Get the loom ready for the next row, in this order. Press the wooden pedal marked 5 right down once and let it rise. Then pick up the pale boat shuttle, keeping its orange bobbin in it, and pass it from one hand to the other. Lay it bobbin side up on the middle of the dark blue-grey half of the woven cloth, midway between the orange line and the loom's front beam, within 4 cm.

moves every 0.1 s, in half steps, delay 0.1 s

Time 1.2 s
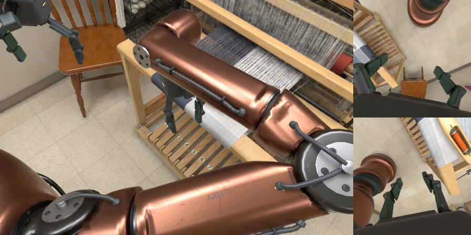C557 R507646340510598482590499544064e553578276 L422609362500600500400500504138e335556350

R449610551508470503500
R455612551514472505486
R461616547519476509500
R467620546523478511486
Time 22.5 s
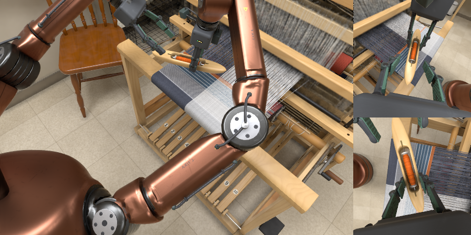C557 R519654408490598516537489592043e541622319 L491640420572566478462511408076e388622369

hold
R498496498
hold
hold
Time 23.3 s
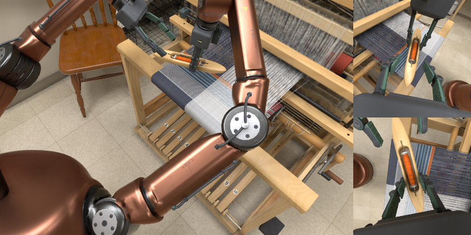C557 R519654408490598516537489592043e541622319 L493643419571567478462510408075e387623369

L533548484
L531544486
L529534488
L525526488500500498497
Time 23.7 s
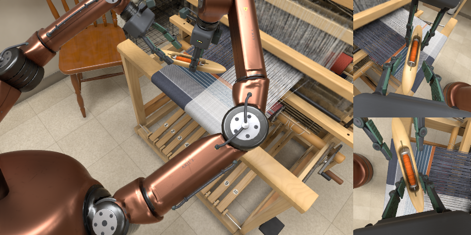C557 R519654408490598516537489592043e541622319 L498651416571567479463510408069e387628371

L520518493
L514512495
hold
hold
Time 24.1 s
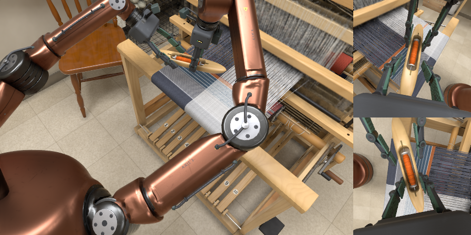C557 R519654408490598516537489592043e541622319 L502654415572566479463510408066e389631371

L500498498
L498498498502500500460
L498498498500500500460
L498498498500500500460
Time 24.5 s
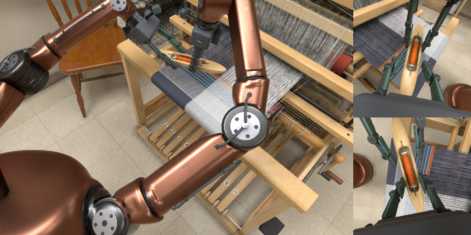C557 R519654408490598516537489592043e541622319 L502655415572566479463511408063e390631370

L498498500500500500460
L500498498500500500460
L500498498500500500460
L500498498500500500490
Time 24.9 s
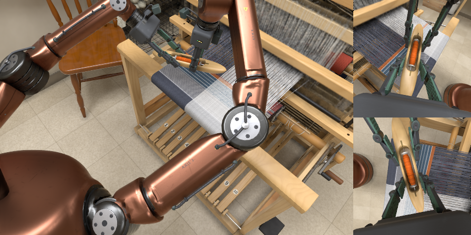C557 R519654408490598516537489592043e541622319 L502655415572566479463511408044e390631370

L498498498500500500490
L498498498500500500490
hold
hold
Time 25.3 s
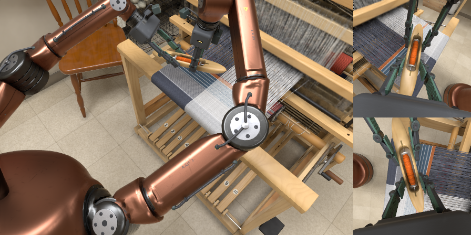C557 R519654408490598516537489592043e541622319 L502655415572566479463511408044e390631370

hold
hold
R498498498500500500526
hold
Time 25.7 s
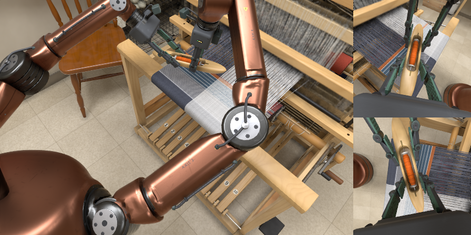C557 R519654408490598516537489592043e541622319 L502655415572566479463510408044e390631370

hold
hold
hold
hold
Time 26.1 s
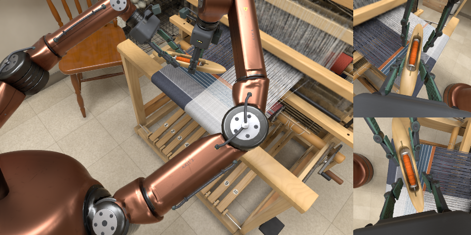C557 R519654408490598515537489592068e541622319 L502655415572566479463510408044e390631370

hold
hold
R500486498
R502468494
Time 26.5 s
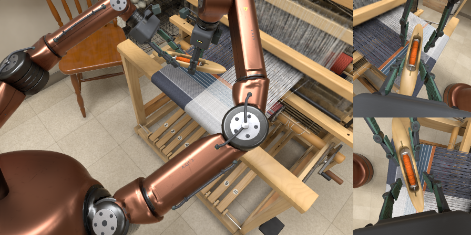C557 R519654408490598515537489592070e541622319 L502655415572566479463510408044e390631370

R509444489e491490509 L498508500500502500500
R521424481e489486509 L494526500502508500500e512506497
R537414476 L492548501502514500500e525512490
R552416469 L488566503502518502500e543520477
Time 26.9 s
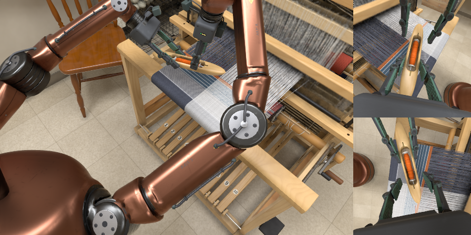C557 R522644406490598516537489592070e540621320 L502657415571567477461511409044e391632370

R560426466 L490568501502516502500e545524477
R562438466 L494562498e520526495
R556452472e493470488 L496550498500506502500e495528508
R545460477e489470487 L496536498500502500500e483524519
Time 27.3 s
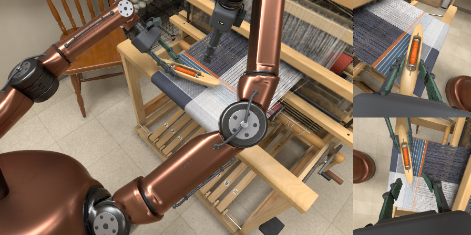C557 R532632401489598516537489592070e538617319 L501669416568567472453511412044e396635367

R531472484e489472489 L496524498
R515482491e494486494 L498514500
L498506500
hold
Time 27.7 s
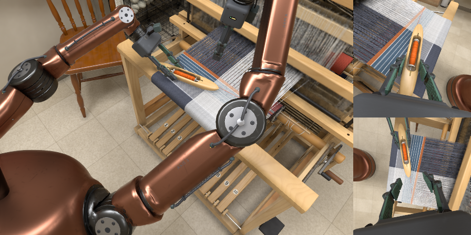C557 R537628399489598516537489592070e537613318 L500673416568568472452511413044e393639370

hold
hold
L500502498
hold
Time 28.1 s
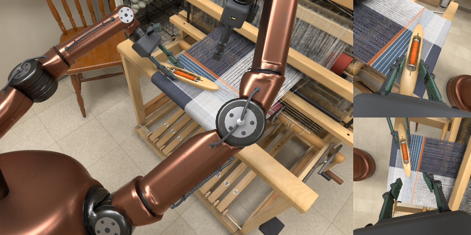C557 R537628399490598516537489592070e537613318 L500673416568567471452511413044e393639370

R498500500
R498500500
hold
hold
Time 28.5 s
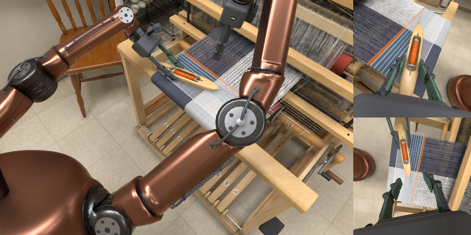C557 R537628399490598516537489592070e537613318 L500673416568567471452511413044e393639370

L500502498500500500522
hold
hold
hold
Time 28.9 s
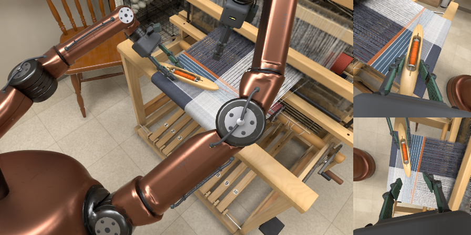C557 R537628399490598515537489592070e537613318 L500673416568567471453511413052e393639370

hold
hold
L498498500
L490488503
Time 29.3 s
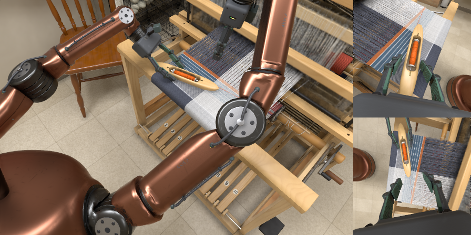C557 R537628399490598516537489592070e537613318 L500673415568567471453511413065e393639370

L484478505
L484478505
Le496502504
L496494500500500500504e502512502
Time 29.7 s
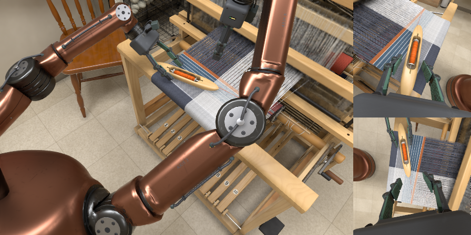C557 R537628399490598516537489592070e537613318 L498671416568567471453511413066e392638371

L490484505e498512504
L475460512e490494505
L461434516
L453418519
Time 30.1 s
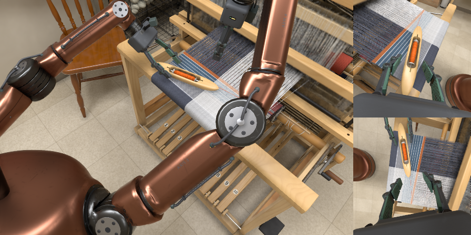C557 R537628399490598515537489592070e537613318 L496667418568567471453511413070e391640372

R498498498 L457424515
L467442510
L477458509
L482464507e528470472
